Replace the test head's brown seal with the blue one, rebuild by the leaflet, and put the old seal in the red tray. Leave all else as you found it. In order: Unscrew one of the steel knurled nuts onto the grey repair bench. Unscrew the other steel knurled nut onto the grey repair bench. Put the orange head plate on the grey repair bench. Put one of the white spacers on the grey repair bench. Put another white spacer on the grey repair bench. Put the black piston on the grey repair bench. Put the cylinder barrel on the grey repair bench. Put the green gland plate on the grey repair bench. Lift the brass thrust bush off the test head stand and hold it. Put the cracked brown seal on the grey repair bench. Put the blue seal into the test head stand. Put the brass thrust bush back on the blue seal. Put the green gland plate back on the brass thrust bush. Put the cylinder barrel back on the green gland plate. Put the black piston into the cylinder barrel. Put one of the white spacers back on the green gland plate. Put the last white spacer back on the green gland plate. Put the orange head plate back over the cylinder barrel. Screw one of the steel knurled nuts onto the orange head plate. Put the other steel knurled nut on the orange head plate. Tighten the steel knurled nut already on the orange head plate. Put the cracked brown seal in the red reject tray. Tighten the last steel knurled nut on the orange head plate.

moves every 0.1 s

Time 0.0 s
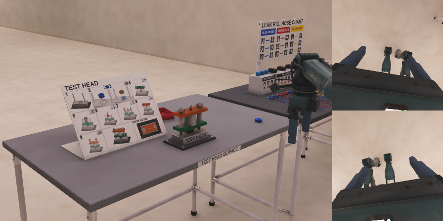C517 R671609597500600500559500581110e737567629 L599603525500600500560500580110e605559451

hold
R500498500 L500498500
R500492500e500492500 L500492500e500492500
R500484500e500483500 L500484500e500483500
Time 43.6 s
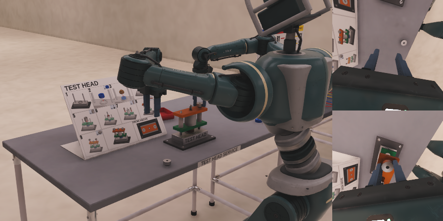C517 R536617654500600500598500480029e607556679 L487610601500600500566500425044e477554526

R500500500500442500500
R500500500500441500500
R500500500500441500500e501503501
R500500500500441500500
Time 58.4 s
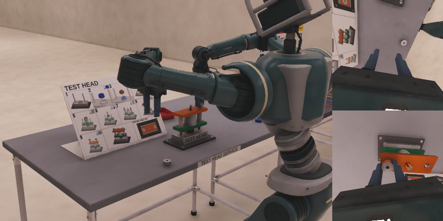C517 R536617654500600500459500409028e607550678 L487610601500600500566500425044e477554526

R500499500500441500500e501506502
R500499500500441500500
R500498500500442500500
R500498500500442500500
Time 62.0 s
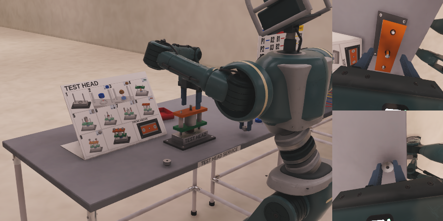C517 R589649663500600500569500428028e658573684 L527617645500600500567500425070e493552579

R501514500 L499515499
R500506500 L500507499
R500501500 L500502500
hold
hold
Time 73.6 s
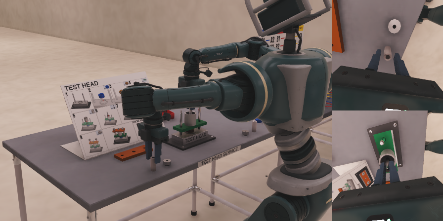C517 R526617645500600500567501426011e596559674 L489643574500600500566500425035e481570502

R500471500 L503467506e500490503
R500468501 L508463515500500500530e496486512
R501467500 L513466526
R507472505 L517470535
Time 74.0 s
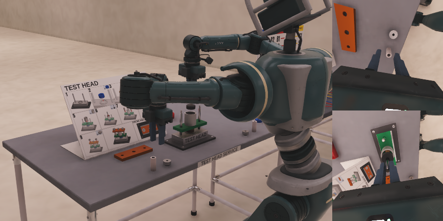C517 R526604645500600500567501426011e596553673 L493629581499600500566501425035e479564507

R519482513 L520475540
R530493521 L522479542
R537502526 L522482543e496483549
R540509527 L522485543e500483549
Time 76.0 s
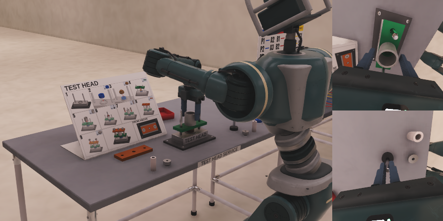C517 R579640680500600500567501426011e653571686 L526628645500600500566500425065e492558580

hold
hold
R500502500500500500517 L500500500500500500460
L500500500500500500460
L499500501500500500460
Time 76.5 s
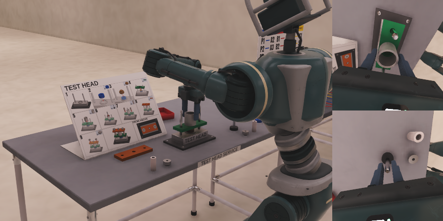C517 R579641680500600500567500426026e652571686 L526628645500600500566500425050e492558580

L500499500500500500460
L500499500500500500490
L500500500500500500490
R500496500 L500496500500500500490
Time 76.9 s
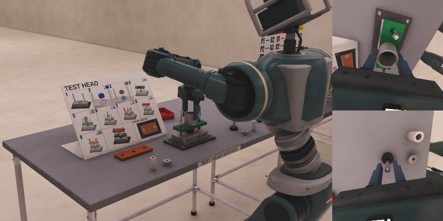C517 R579641680500600500567500426028e652571686 L526628645500600500566500425049e492558580

R500490500 L500488500
R499480499 L500477500
R498470498 L500469500
R491465495500500500540 L500465500e502482496
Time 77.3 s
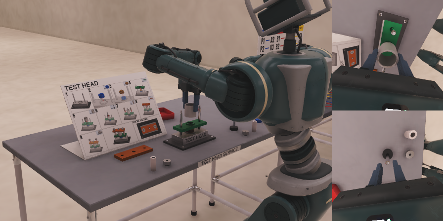C517 R578631680500600500567501426028e653568685 L526617645500600500566500425049e492554579

R481466487499500500540 L500465500500500499500e502482495
R471470481500500500537 L495470494e498485490
R466475477 L486478483500500500500e491489481
R463480475 L478488473e484494471
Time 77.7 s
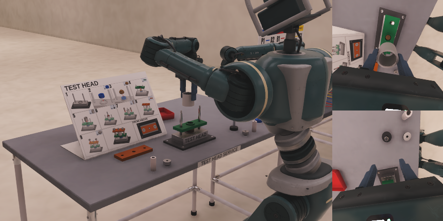C517 R567619673499600501567501426060e641563687 L524606642500600500566500425049e491547574

R462484474 L472500466e479501463
R461487473 L469509463e479506460
R461490473499500500500 L469514462e481508459
R461492473 L470517463e484510459
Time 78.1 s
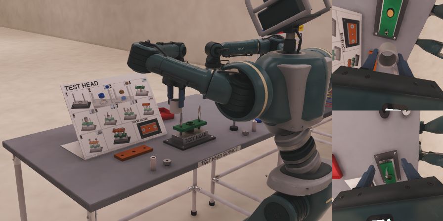C517 R548613660500600500567500426070e621559684 L509610624500600501566500425049e482549557

R460494473 L471520464e487512460
R460498473 L472524465e489514460
R461502474 L472526466
R468509478 L474529467
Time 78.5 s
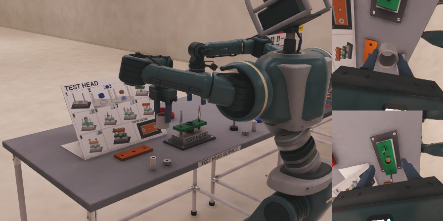C517 R530612648500600500567499426070e602557677 L496621609500600501566500425049e476556539

R479518485 L476531469
R490526493 L478535473
R497534498 L482540478
R499537500 L487539485e500513489
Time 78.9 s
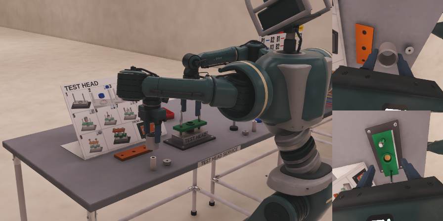C517 R526625645500600500567500426070e595563674 L487637598501600500566500425049e475564527

R500535500e498514500 L493533491e500509499
R501528500 L497523497
R501520500 L500516499
R500513500 L500509500
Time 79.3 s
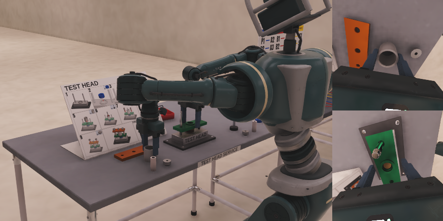C517 R526636645500600500567500426070e595569674 L486646597500600500566500425049e475567526

L500503500
hold
hold
R500500501500500500460 L500504500500500500516
R500500501500500500460
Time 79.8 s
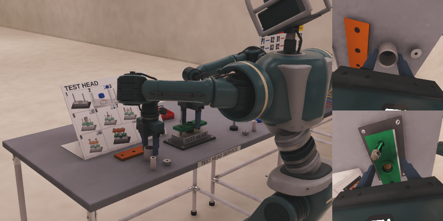C517 R526637645500600500567500426069e595569674 L486646597500600500566500425049e475568526

R500500500500500500460
R500500500500500500460
R500500500500500500490
R500500500500500500490
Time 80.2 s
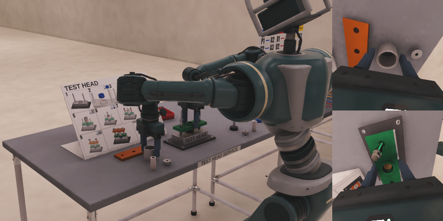C517 R526637645500600500567500426053e595569674 L486648597500600500566500425065e475568527

R500496500501500500490 L500496500
R500488500 L500490500
R500478499 L500480500
R500470500 L501471501
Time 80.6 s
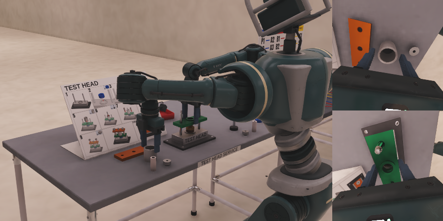C517 R526632645500600501567501426053e595567674 L486643597500600501566500425065e475566525

R500464500 L505466507500500500485
R500463500 L512464515
R502464502 L519466522e501482524
R505465507 L523471528
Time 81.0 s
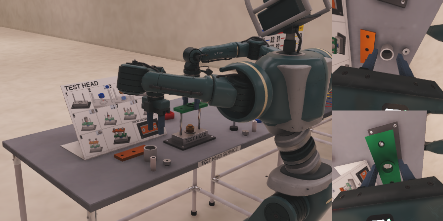C517 R527615646500600501567501426053e596559674 L492626604500600501566500425050e475560530

R512471517 L525475531
R522482529 L526479533
R529494537 L527482534
R530502540 L528485534e509488539
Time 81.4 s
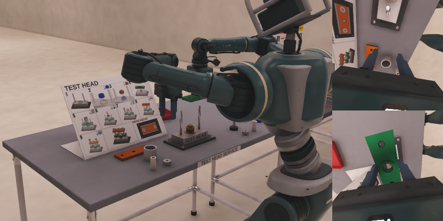C517 R537609659499600500567501426053e607556679 L504617619500600500566500425050e478555546

R530509540 L529487535e512488540
R530514539 L529489535e514492540
R530518538 L529492536e517494540
R529520536 L529495536
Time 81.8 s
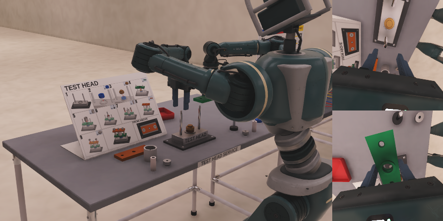C517 R551615676500600500567500426053e623560685 L517613634500600500566500425050e484551564

R527523535 L527499533
R526527534 L524505529
R524531532 L516515521
R522535528 L507526510
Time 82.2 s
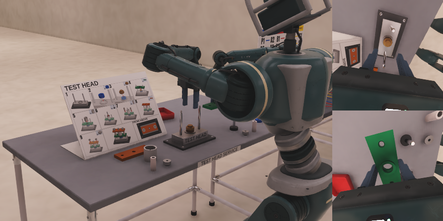C517 R562628691500600500567500426053e636567687 L526617645500600500566500425050e492553578

R519539524e514513501 L502534502e500514505
R515542519 L500537499e499516504
R510540513 L500535499e500516505
R505534506 L500531500
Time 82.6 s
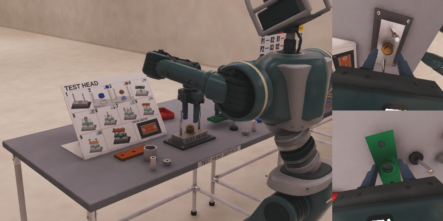C517 R568647698500600500567500426053e640573687 L526632646500600500566500425050e492560580

R502524502 L500525500
R501516500 L500519499
R500509500 L500511500
L500504500
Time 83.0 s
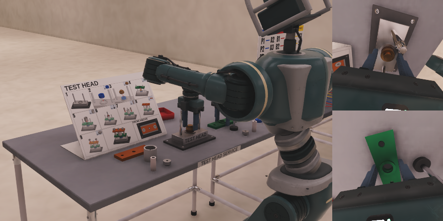C517 R568653698500600500567500426053e639577687 L526639646500600500566500425050e492564581

hold
hold
hold
R500501500500500500516 L500500500500500500460
L500500500500500500460
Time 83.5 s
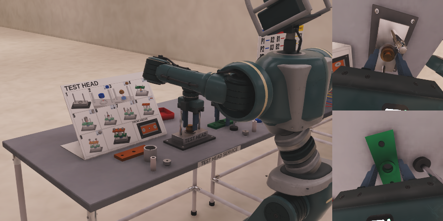C517 R568653698500600500567500426058e639577687 L526640645500600500566500425041e492565581

L500500500500500500460
L500500500500500500464
hold
hold
R500495500 L500495500
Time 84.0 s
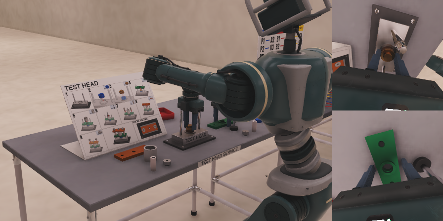C517 R568653698500600500567500426069e639577687 L526640645500600500566500425035e492565581

R500488500 L500487500
R498476498500500500479 L500476500
R495464494 L500467500
R490459486 L500463500e502480498
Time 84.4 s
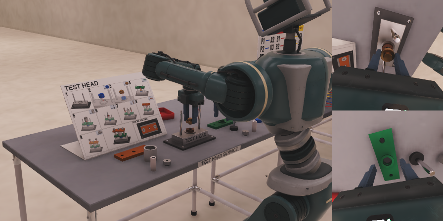C517 R567643697500600500567500426058e640573687 L526630645500600501566500425035e492560580

R483460478 L500462500e503478498
R477464470 L499463500e502481496
R473468466 L498464498e501483495
R472472464 L491470490e495486487
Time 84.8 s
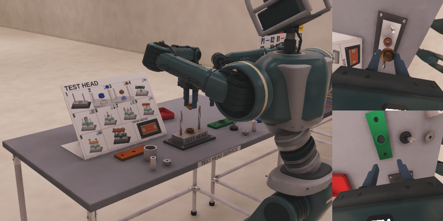C517 R557627685500600500567500426048e632566687 L526614645500600500566500425035e492551578

R471475463 L480479477e486490474
R470480461 L470488466e480494462
R469482460 L466493461e479498457
R469484460 L465498460e481502455
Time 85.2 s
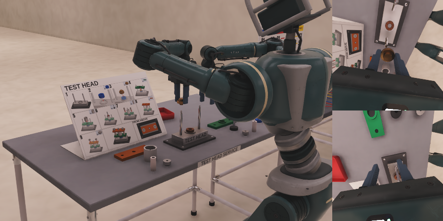C517 R544617668500600500567500426048e618561684 L514607632500600501566501425035e484549563

R469486460 L465500460e484504454
R469491459 L465502459e487506453
R469496460 L465503459e490507453
R475507468 L465504460
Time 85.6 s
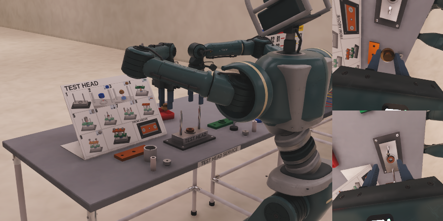C517 R530613650500600500567500426048e600558677 L498608614500600501566501425035e478551541

R486521481 L465504460
R494532493 L470505465
R498539499 L477504474
R500542500 L486502484
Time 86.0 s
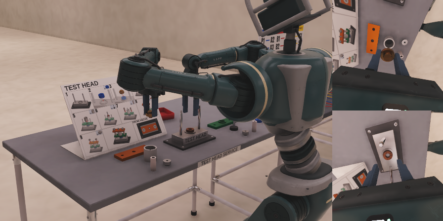C517 R526626646500600500567500426048e595565674 L485610599500600501566500425035e477556524

R501541500 L494501493
R501534500 L499500499
R500524500
R500514500
